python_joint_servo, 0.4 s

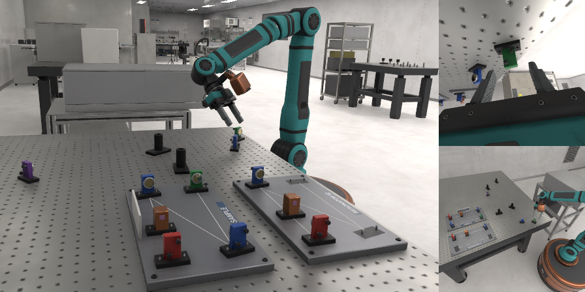R joints 15 -7 123 40 81 -119, 525 24 68, -2 67 -74, -100 -3 0, 59. Base. Camera 1641 862 354, -75 -61 -26, -64 77 3
arm.servo_j([0.261, -0.125, 2.150, 0.705, 1.418, -2.085])
arm.gripper.move(0.059)
base.move(0.000, 0.000, 0.000)

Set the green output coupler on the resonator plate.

arm.servo_j([0.221, -0.111, 2.197, 0.729, 1.344, -2.092])
